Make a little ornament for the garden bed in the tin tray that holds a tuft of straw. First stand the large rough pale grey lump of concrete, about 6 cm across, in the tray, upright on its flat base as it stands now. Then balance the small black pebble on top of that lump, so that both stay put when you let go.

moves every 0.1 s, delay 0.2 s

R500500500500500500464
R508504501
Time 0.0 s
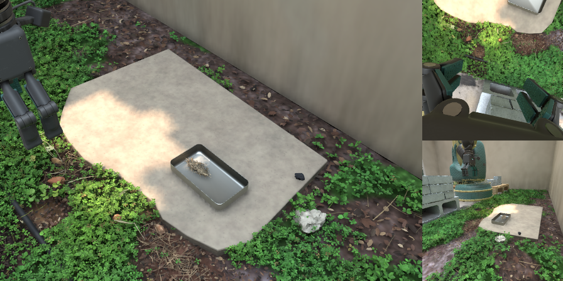C544 R435602365500600500568501426112e398455436

R520509502500499500500
R532516503
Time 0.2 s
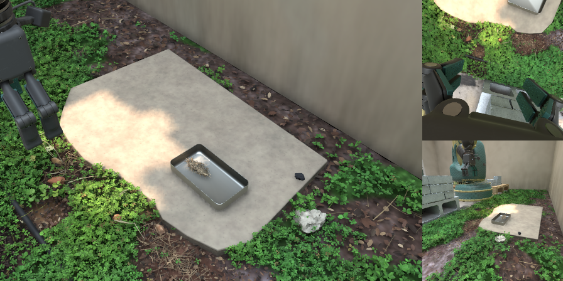C544 R437603365500600500568501426094e398456436

R541519504500498500500
R545522504500497500500
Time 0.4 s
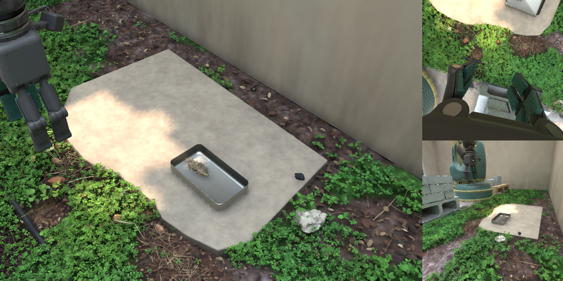C544 R443606366499600500568501427076e402460437

R547523504500496499500e524526494
R548523505500496499500e524527493
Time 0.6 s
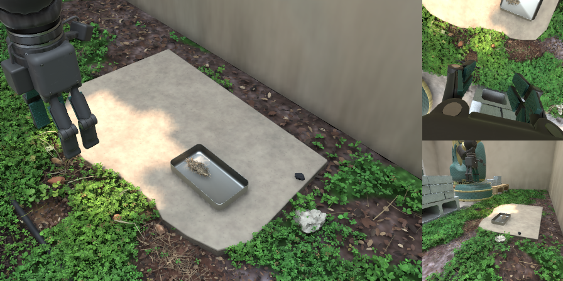C544 R453611366499600500570501428076e407467437

R548523505500497499500e523529494
R549523505500497499500
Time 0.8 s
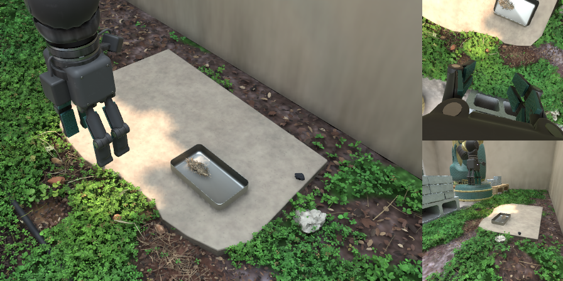C544 R463616368499600500572501431076e413473436

R548523504500497499500
R548523505500497499500
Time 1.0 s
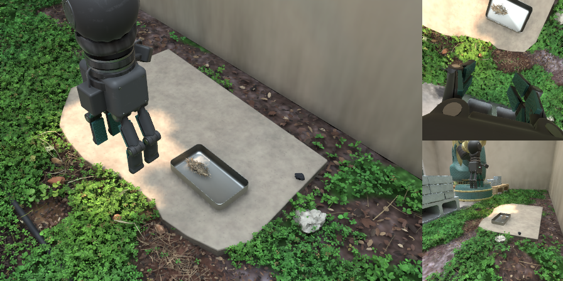C544 R474621369498600500573501432076e418480435

R548523505500496498500
R548523505500496498500e520532488
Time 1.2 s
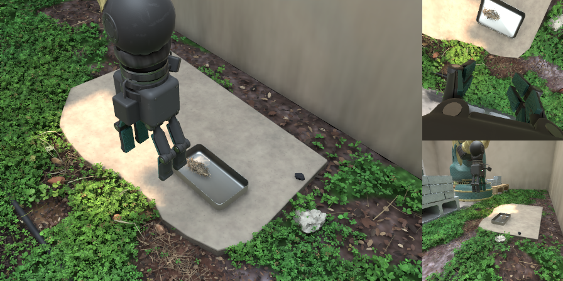C544 R484626370498600500575501434076e422488434

R548522505500497499500
R549523505501497499500
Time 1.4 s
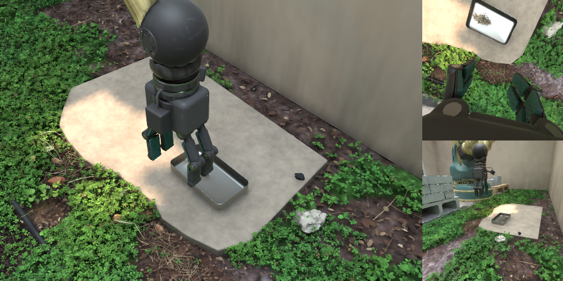C544 R494631371499600500577501436076e426496432

R549523504500497498500
R548523504500496498500
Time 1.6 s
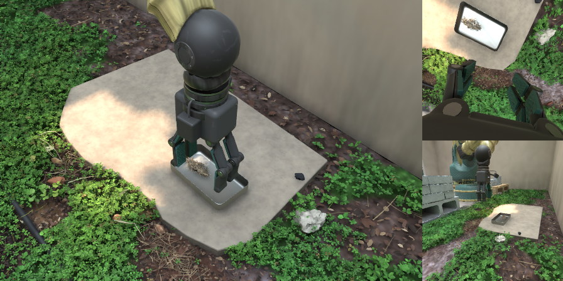C544 R505636372498600500578501438076e430504430

R548523505500496499500e517539479
R548523504501497499500
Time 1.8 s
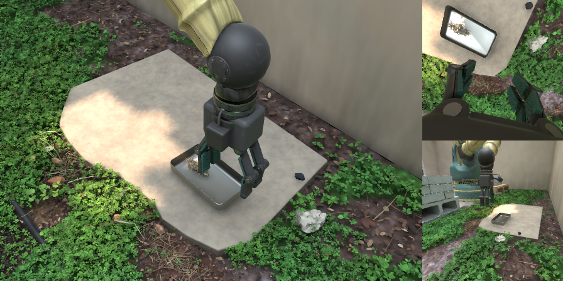C544 R515642373499600500580501440076e434513427

R548522504501497498500
R547522505500497498500
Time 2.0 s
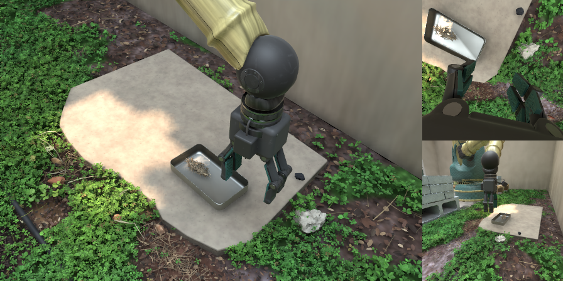C544 R526647374498600500581501442076e438522422

R544521505500497498500
R537517503
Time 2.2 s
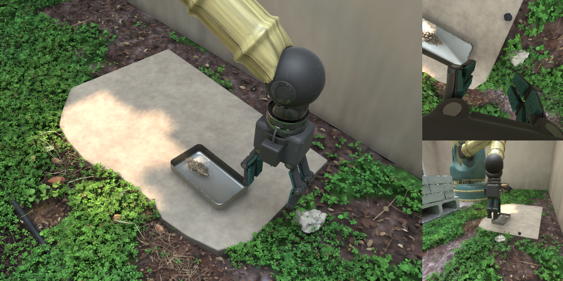C544 R536652375499600500583501444076e441533416

R529513502501498498500
R519507502
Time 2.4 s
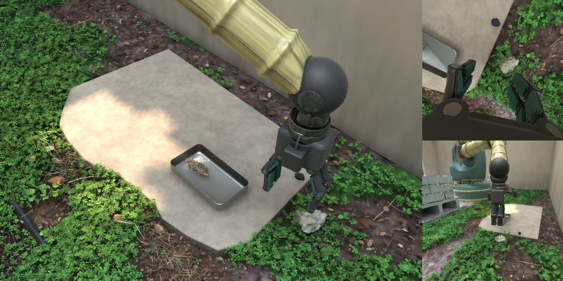C544 R544656376499600499584501445076e443542410

hold
R502498501
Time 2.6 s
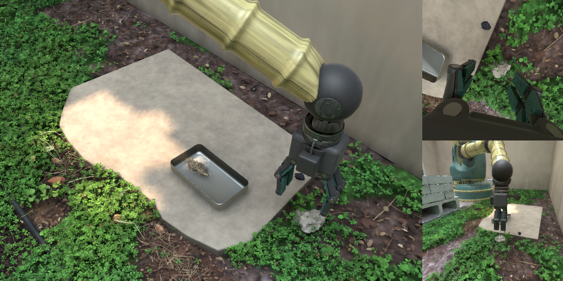C544 R548658376499600500584500446076e444548405

R500499500
R500500499500500500496
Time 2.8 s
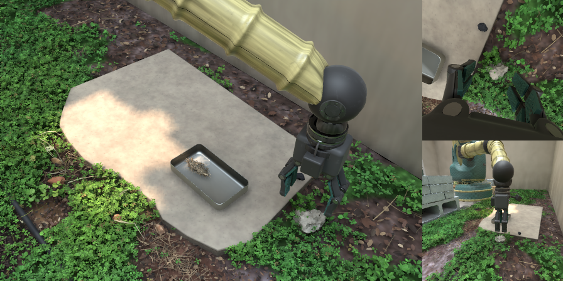C544 R549658377500600500584500446076e444548405

R502506498500502500500
R504516496500504500500
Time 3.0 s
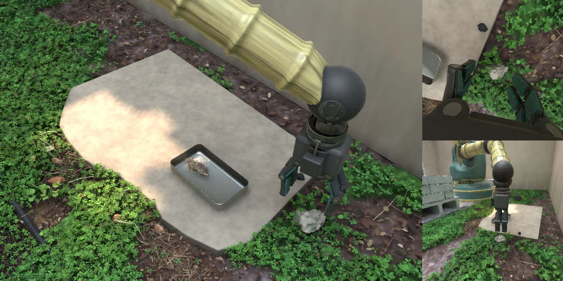C544 R549658376500600500584500446074e444548405

R504526495500505500500
R503529497500505500500
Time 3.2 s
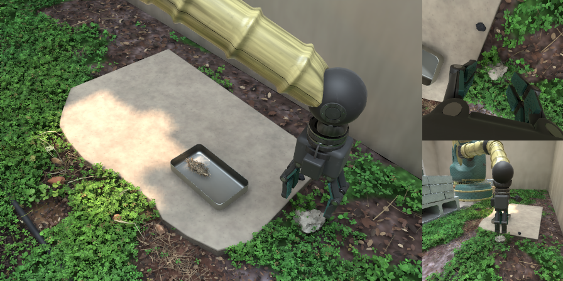C544 R550661376500600500583500444072e444552402

R502526499500504499500
R501520500
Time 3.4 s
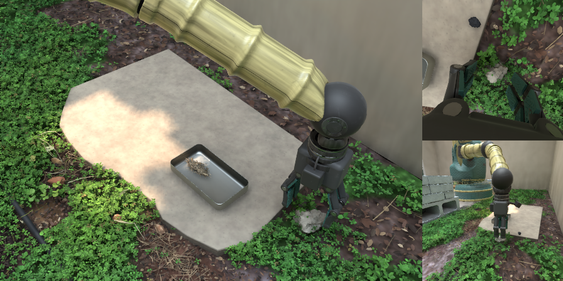C544 R550668375499600500580500441072e444559398

R501511501
hold
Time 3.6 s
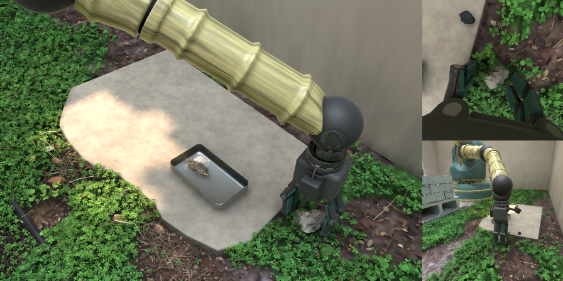C544 R551672375500600500579500439072e443563396

hold
hold
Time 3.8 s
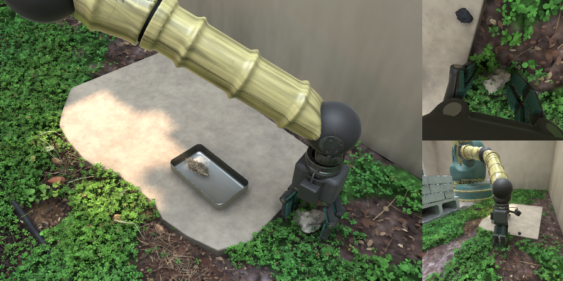C544 R551674375500600500579500439072e443565395

hold
hold
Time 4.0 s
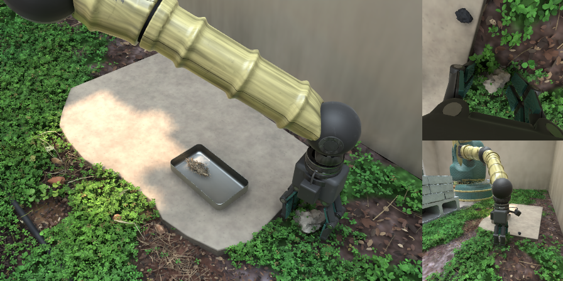C544 R551674375500600500579500439072e443565395

R500498500
hold
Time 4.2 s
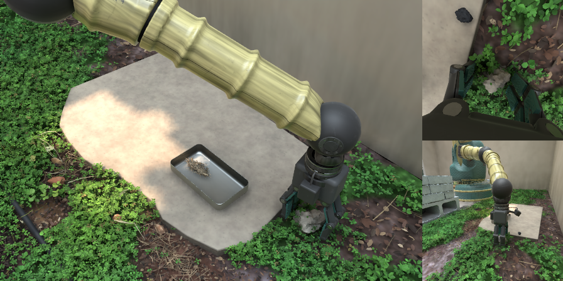C544 R551674375500600500579500439072e443565395

hold
hold
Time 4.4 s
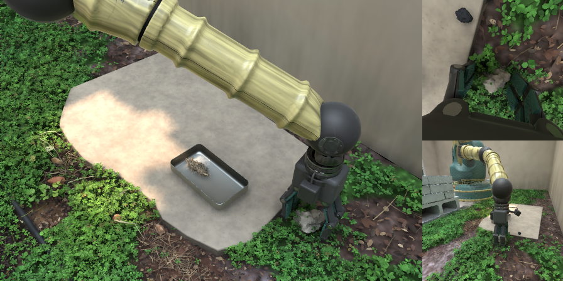C544 R551674375500600500579500439072e443564395

R500499500500500500460
R500499500500500500460
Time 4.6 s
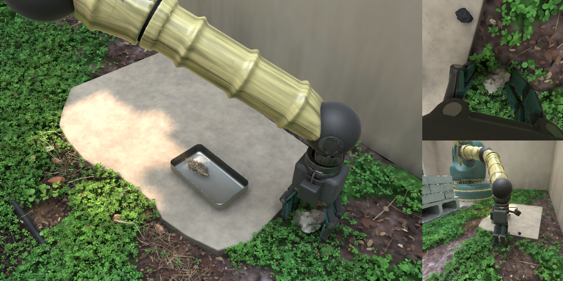C544 R551674375500600500579500439072e443564395

R500499500500500500460
R500499499500500500460
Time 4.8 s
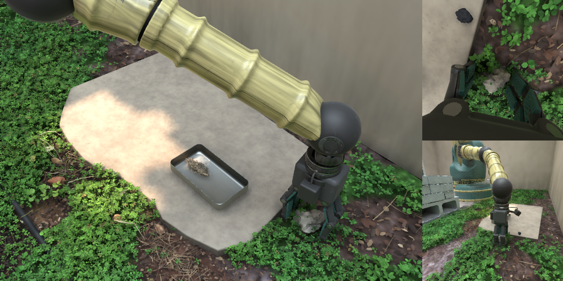C544 R551674375500600500579500439058e443565395

R500497499500500500490
R499487500500500500490
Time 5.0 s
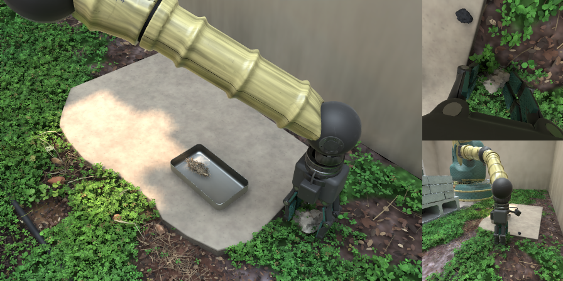C544 R551674375500600500579500439057e443565395

R499474501500500500490e503474513
R496461503500502500500e501460523
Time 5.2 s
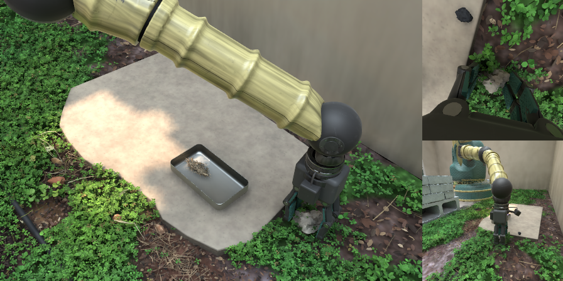C544 R550672375500600500579500439057e443563396

R488457506500504500500e499452533
R472465513499504500500e493447547
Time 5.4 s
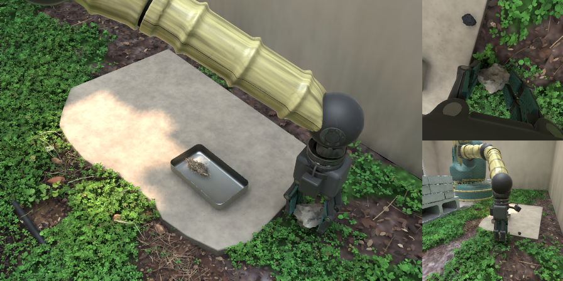C544 R550665375500600501579500438057e444554401

R458477519499504501500
R451488523499505501500
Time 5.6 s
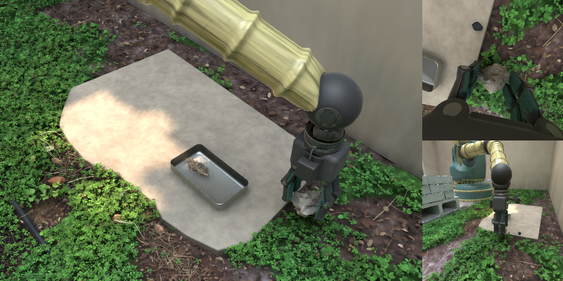C544 R544657377501600501577500436057e443543410

R449494523499505501500
R449497523499505501500e481470540
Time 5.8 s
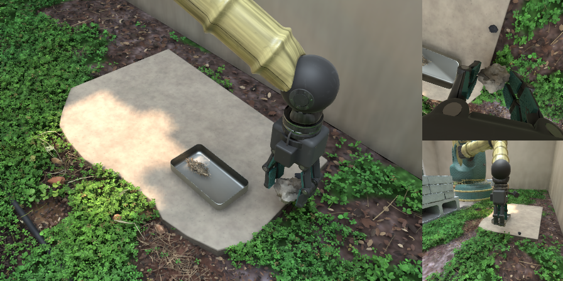C544 R534655382501600501574500433057e439533421

R450499523500505501500e480471535
R452502522500504501500e481477531
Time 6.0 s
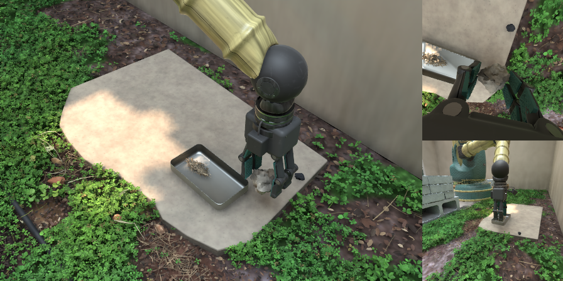C544 R523654387501600500572499430057e434526430

R457507519500504501500e483485526
R473515512e492501514
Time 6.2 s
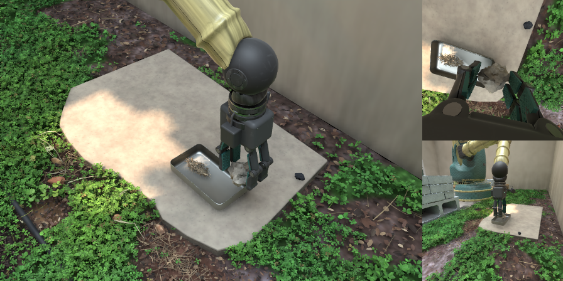C544 R512654391501600500570500428057e430521437

R488518506e499510504
R496513502e501508500
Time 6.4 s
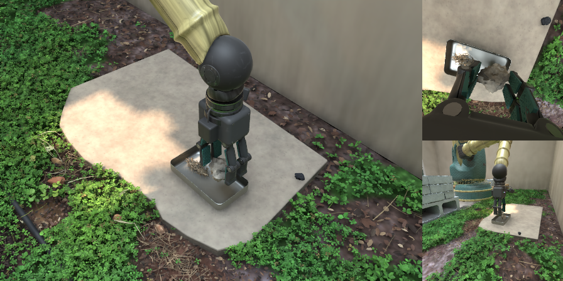C544 R506657394501600500568500427057e428520440

hold
hold
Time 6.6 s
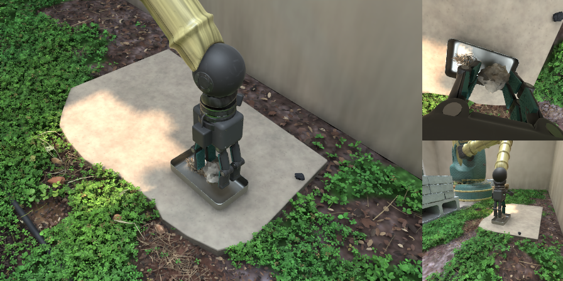C544 R505661394500600500568500427057e428522440

hold
hold
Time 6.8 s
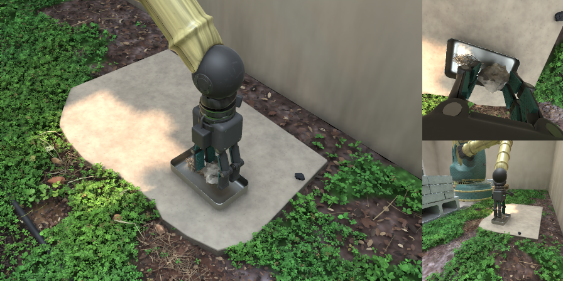C544 R505661395500600500568500427057e428522440

R500501499
R501504499
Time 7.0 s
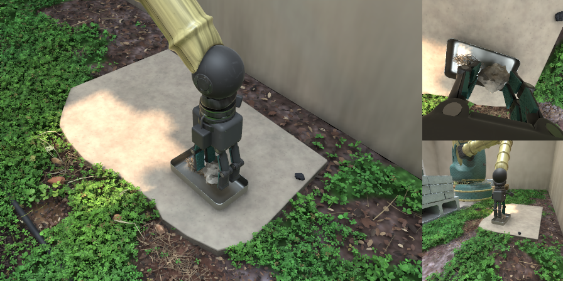C544 R505661395500600500568500427057e428522440

R501505499
R501504500
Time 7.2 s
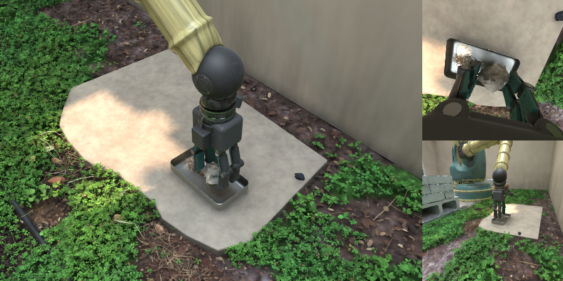C544 R505662394500600500568500427057e428523440

R501503500
R501504500
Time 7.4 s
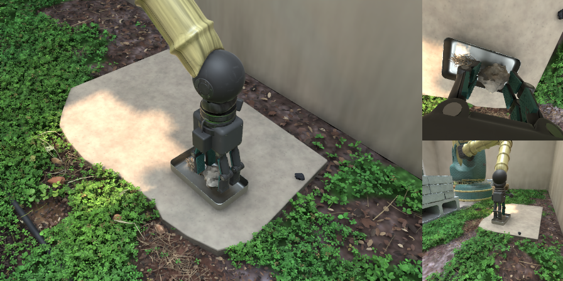C544 R505663394500600500568500427057e429524440

R501505500
R500505500
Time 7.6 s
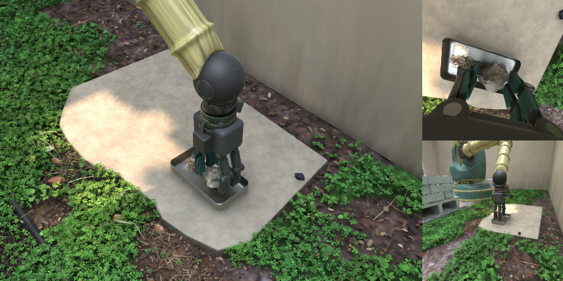C544 R506664394500600500568500427057e429525440

R499505499
R500504499
